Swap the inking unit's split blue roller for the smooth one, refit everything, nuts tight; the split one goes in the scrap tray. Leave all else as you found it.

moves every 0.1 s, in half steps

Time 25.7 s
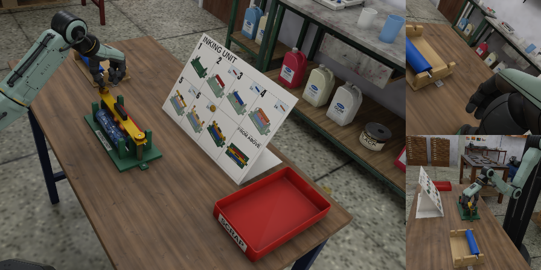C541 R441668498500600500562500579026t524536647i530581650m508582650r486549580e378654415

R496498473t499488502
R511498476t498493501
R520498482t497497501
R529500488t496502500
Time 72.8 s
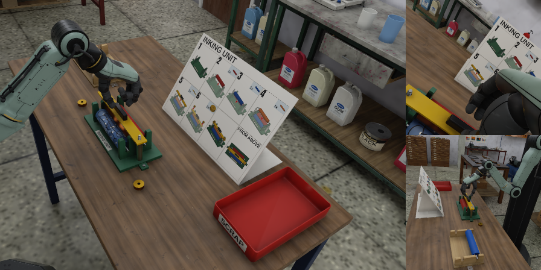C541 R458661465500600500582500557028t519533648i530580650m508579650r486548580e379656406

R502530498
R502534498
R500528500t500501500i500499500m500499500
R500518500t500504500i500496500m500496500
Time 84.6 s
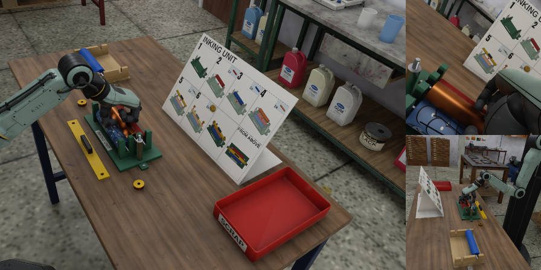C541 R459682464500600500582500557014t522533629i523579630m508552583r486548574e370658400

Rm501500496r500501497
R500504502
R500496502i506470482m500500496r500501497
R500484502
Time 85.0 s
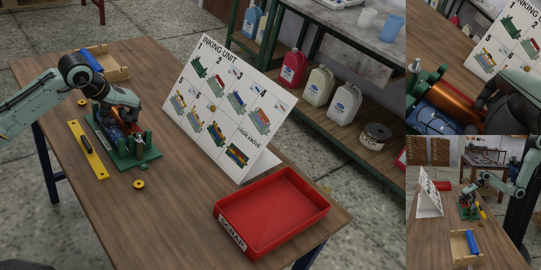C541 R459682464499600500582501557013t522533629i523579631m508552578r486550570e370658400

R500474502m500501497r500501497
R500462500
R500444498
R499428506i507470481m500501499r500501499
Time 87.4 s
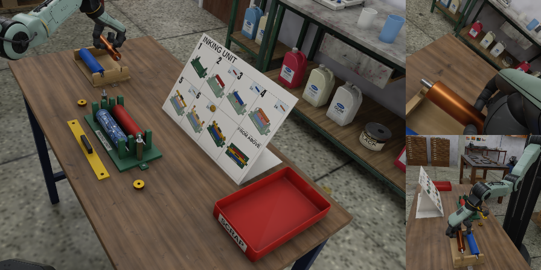C541 R430676565490599492582513556014t524533630i523579631m508554576r486551567e385621467

R498536510
R502520498
hold
R502496498
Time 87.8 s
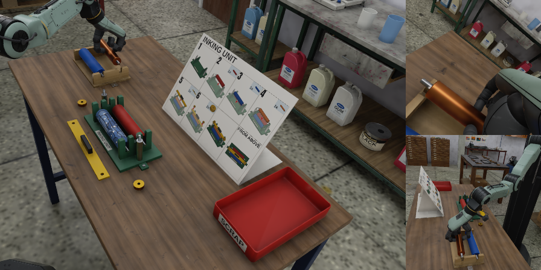C541 R430680566490599493582512556014t524533630i523579631m508554576r486551567e385620468

hold
R502500500502498500500
R502510498504496501500
R503520495504494503500t501529483i507470480
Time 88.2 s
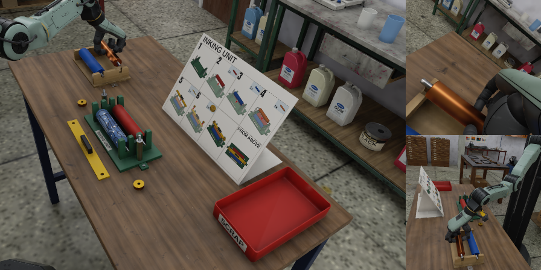C541 R430682566489599494580512558014t524533630i523579631m508554576r486551567e385621467

R503524496
R502522498502498500500
R500520500502498500500
R498518500
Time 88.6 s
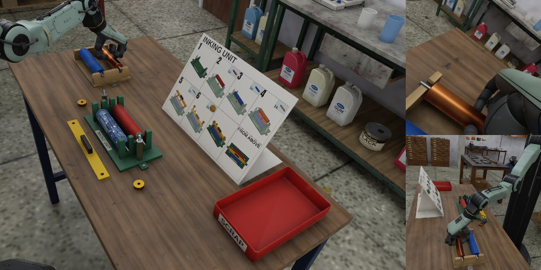C541 R430687565489599495579512560014t523533630i523579631m508554576r486551567e386622466

R498510500
hold
hold
R502500500t501521491i504479489
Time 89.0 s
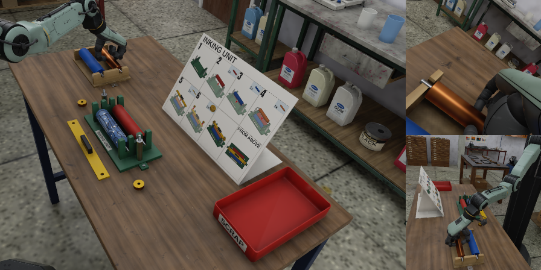C541 R430688565489599495579512560014t523533630i523579631m508554576r486551567e385622466

Rt500505498i501494498
Rt500499500i500501500
hold
Rt500499500i500501500
R502500500t500499500i500501500
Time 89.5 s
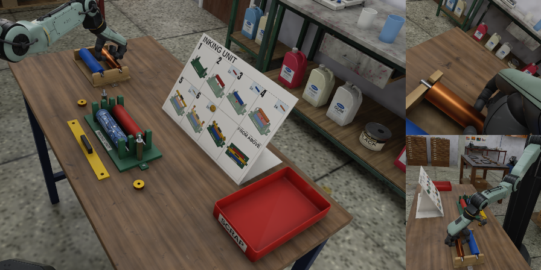C541 R430688565489599495579512560017t523531630i523580631m508554576r486551567e386622466

Rt500496500i500504500
R502498500t499493500i499507499m500499505r500498504
R502486500i499505499m500499507r500497507
R500474500t499498498i500500499m500500507r500497508
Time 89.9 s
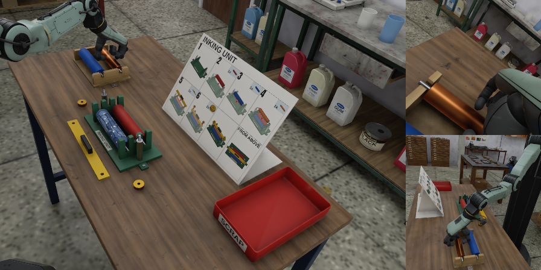C541 R431687566489599495579512560025t523525630i522586631m508553580r486549571e386621466

R498464500t499499499i500501500m500500507r500499507
R496458499i500502500m500500506r500500505
R496450499t499496503i499506503m500499505
R498446500t500499500i500502500m500499503r500500502
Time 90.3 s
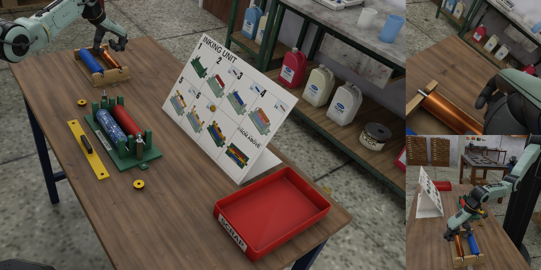C541 R430678566489599495579512560027t522524629i522588631m508553588r486548578e385622466

R498452500t499497503i499504503
R498464498t496495508i498506507
R498482500t497495507i498506508
R500494500t497497505
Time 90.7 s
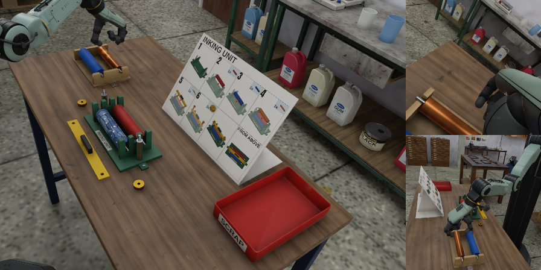C541 R430670565489599495579512560036t519519637i520595638m508552589r486548579e386621466

Rt500498502
R502500498
Rt501499501
hold
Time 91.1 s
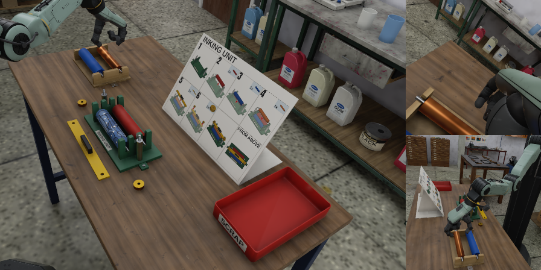C541 R430670565489599495579512560038t519517639i520596640m508552589r486548579e386621466

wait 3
Rt500499501i500502502m499500502
Rt501493505i501509507m499502514
Rt501483509i504519510m498518541
Rt500476508i509524507m499544555
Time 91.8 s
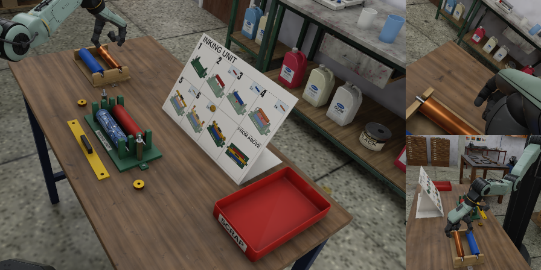C541 R430670565489599495579512560052t520509644i521606647m507554606r486548579e386621466

Rt498480504i508515503m501568544
R500500500t500487500i507506501m502550522
Rt500494499i503504500m502532503
Rm501513499
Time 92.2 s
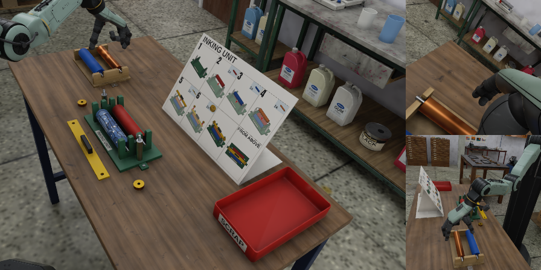C541 R430670565489599495579512560113t520488648i530623650m508618651r486548579e386621466

Rm500508499
hold
R500498488501500496500t500503501i501497500m500495500
R503494466506502491500t500507501i501494500m500490500
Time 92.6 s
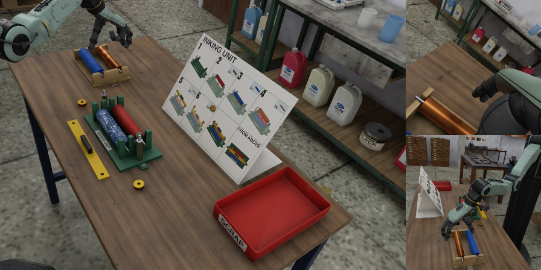C541 R430670564490599495579511560115t520487648i530622650m508625650r486548579e385622465

R507492446509502488500t500510501i500491500m500488500
R510488435510502484500t500511500i500493499m500489500
R509486428510502482500t500510500i500493499m500489500
R510486422512502482500t500510500i500492500m500489500
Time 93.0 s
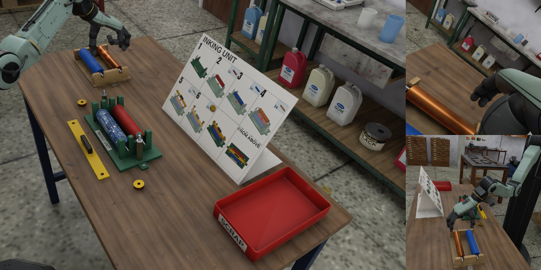C541 R433667551502600503581497559091t520500649i531611650m508610650r486548579e381637451

R512486415512502480500t500511500i500490500m500489500
R513486409513504478500t500511500i500489500m500489500
R515486399513504478500t500511500i500490500m500489500
R515486389513502478500t500510500i500490500m500490500
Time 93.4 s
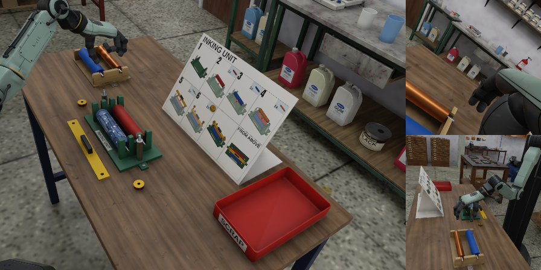C541 R436664532517597514580478556065t520513649i531598650m508596650r486548579e374650431

R519490381512502480500t500510500i500495500m500495500
R520492377510502482500t500502500i500495500m500497500
R521496378507502485500t500502500i500496500
R521500378504502491500i500498500
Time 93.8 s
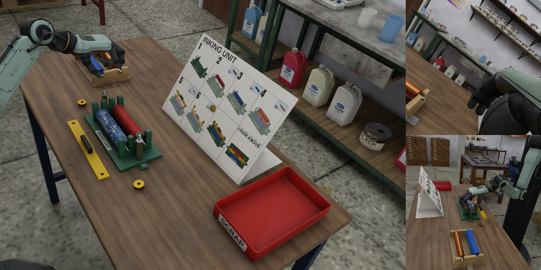C541 R441661506530593522576463553052t520520649i531591650m508590650r486548579e366658406

R521502378504502493500t501514498i499493499m500492498r500500498
R521502378504500493500t500501500i500499500m500499500r500500501
R521508380504500493500t499500500m500501500r500500501
R522516384503502495500t499495501
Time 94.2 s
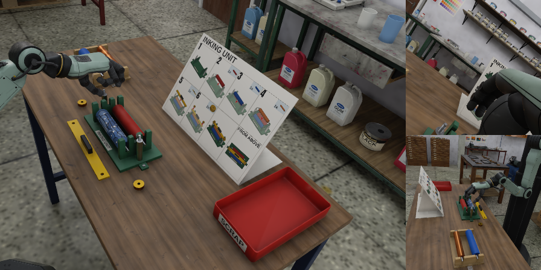C541 R446662480535590525574457552044t520525648i530588650m508588649r486548580e354659388

R519532398501502496500
R513554417501502496500
R508560440
R506552462
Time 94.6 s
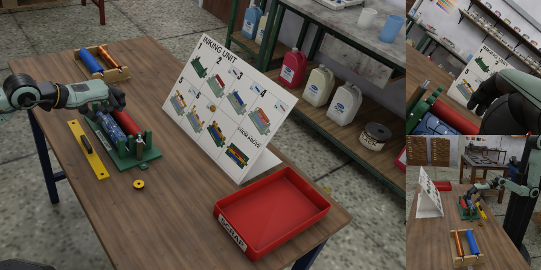C541 R449672461537589527573454550047t519523649i531589650m508589650r486548580e340656380

R504532480
hold
hold
hold
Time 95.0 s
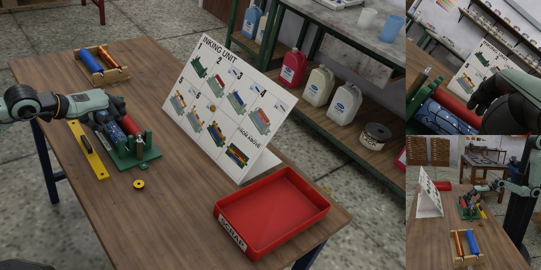C541 R450676459537589526573454550047t519523649i531589650m508589650r486548580e338656379

hold
hold
R500500502
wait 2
R500502500
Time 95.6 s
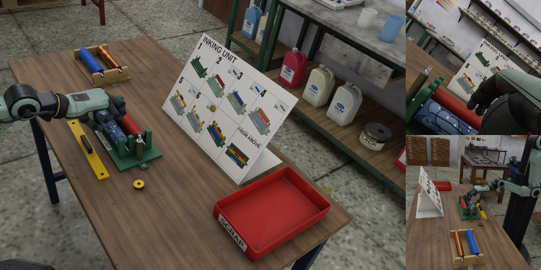C541 R450676459537589526574454550047t519523649i531589650m508589650r486548580e338656379

R502514500
R504528501
R506532501
R505532503
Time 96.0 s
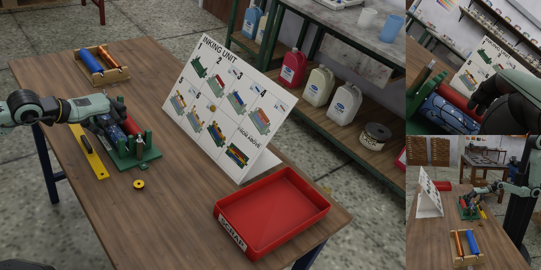C541 R451681459537589526574455550047t519523649i531589650m508589650r486548580e338656379

R507526506
R509522506t500504500i500497500m500499500
R505514503t500507500i500494500m500495500
Ri500494500
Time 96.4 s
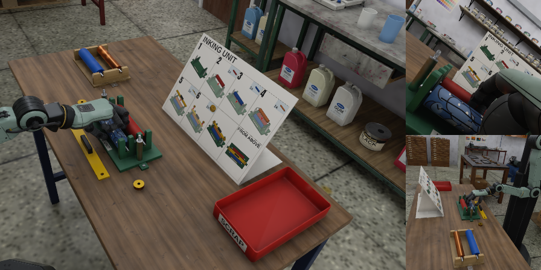C541 R452685460538589526573454550042t519526649i531586650m508587649r486548580e339656380

R500502500t500505500i500494500m500496501
Rt500501499i500499499m500495500
Rt501510498i500494499m500496499r500500499
Rt503531490i498484495m499487494r500500497
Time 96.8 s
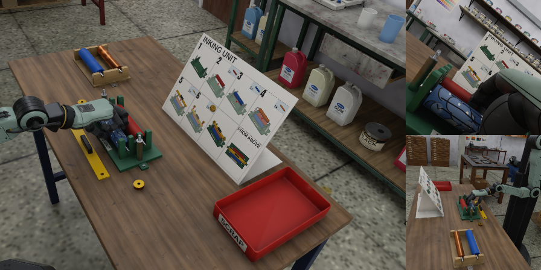C541 R452685460537589526574454550036t519529649i531584650m508584650r486548580e339656380

Rt506548479i497474491m499478490r500500496
Rt507552476i497472490m499475489
Rt507551476i497471490r500500496
hold
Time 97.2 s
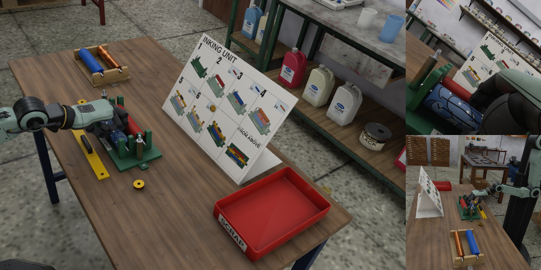C541 R452686460537589526574455550032t520532648i531583650m508583649r486548576e339656380

Rr500500497
R498498502r500501497
hold
Rr500501497
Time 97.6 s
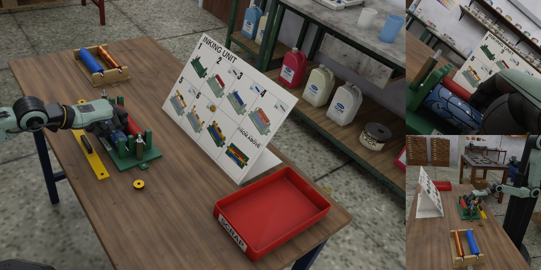C541 R452686460537589526574455550032t520532648i531582650m509583649r486549571e339656380

R500498500
Rr500501497
hold
R500496498
Rr500502499
hold
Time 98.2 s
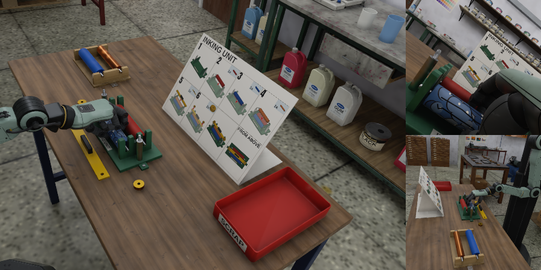C541 R452685460537589526574455550032t520532648i531582650m509583649r486551568e339656380

R500498500
hold
R500492500
R500480500
R500464500
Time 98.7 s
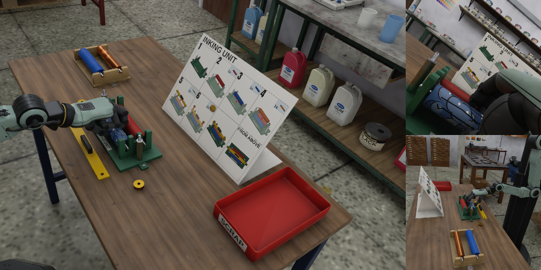C541 R452683460537589526574455550032t520532648i531582650m509583649r486552567e339656380

R500446500
R498424500
R498402500
R515410485500504500500
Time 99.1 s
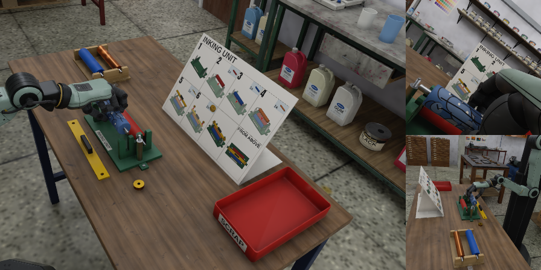C541 R452665460538589526574454550032t520532648i532582650m509583649r486552567e342657382

R541438462500512502500
R563466442500518502500
R574486432500522502500
R578496429500526502500
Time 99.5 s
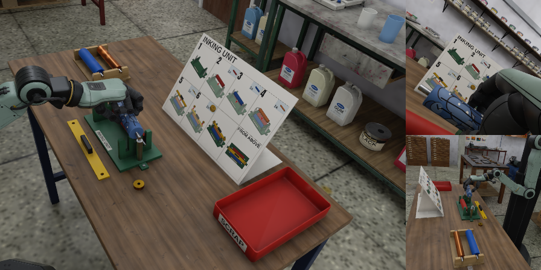C541 R467660447539590521581456539032t520532648i532582650m509583649r486552567e349658388

R579498427498526502500
R579498427498526502500
R579498427500526502500
R581498427500526502500
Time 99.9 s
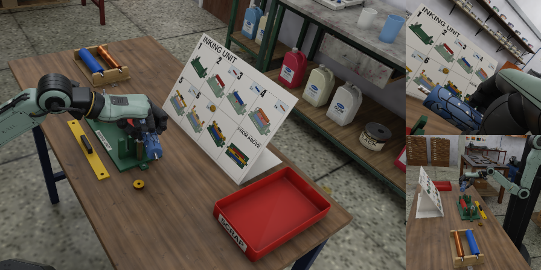C541 R484660431540591513588458523032t520532648i532582650m509583649r486552567e359659393

R582500431498524502500
R585502436498524502500
R588506441498524500500
R592510450498524500500
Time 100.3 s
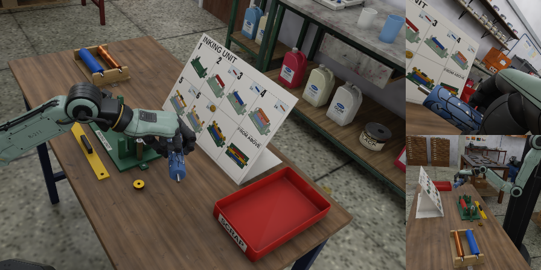C541 R504661417540591505591459507032t520532648i532582650m509583649r486552567e374658395

R597512457500522500500
R600512462500522500500
R600514464498522502500
R599516466498520500500
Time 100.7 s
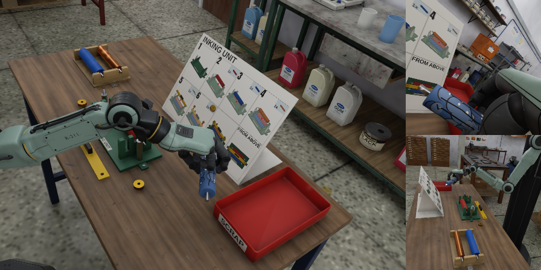C541 R526665408539592498592461493032t520532648i532582650m509583649r486552567e392653396

R599516468500520500500
R598514469500520500500
R594512469498518500500
R588512471498518500500
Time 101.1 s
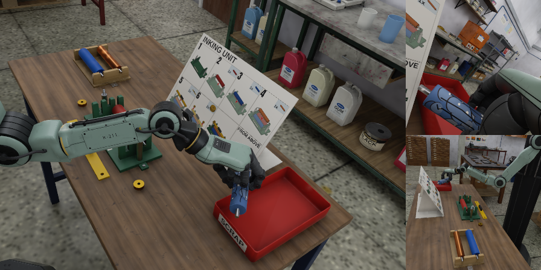C541 R547669401537593493590463480032t520532648i532582650m509583649r486552567e411644398

R581512474500516500500
R574510477500514498500
R561508480498512498500
R550504486498510500500t508551475
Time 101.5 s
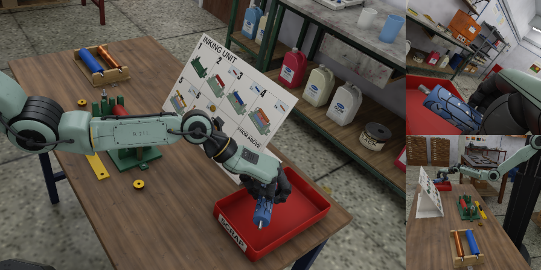C541 R562672395535593489588463470032t520532648i532582650m509583649r486552567e427632398

R530500492
R509498498500502498500
hold
R497496504
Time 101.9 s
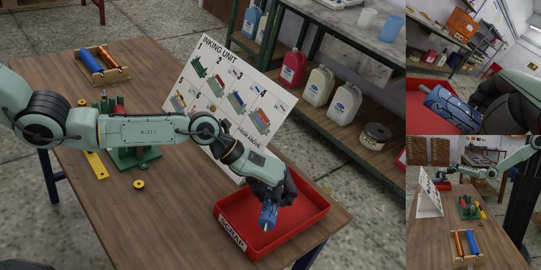C541 R565672394535593488587463469032t520532648i532582650m509583649r486552567e431628399

hold
R500498502
R500498502
R499498504
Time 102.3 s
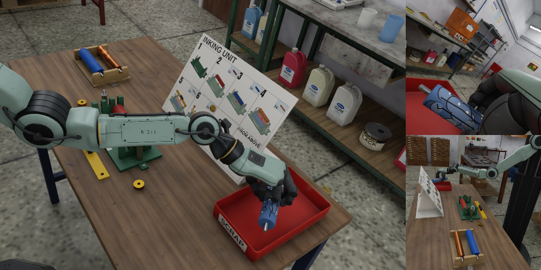C541 R565673395535593488587463469032t520532648i532582650m509583649r486552567e431628399

hold
hold
hold
R497512495504502511500
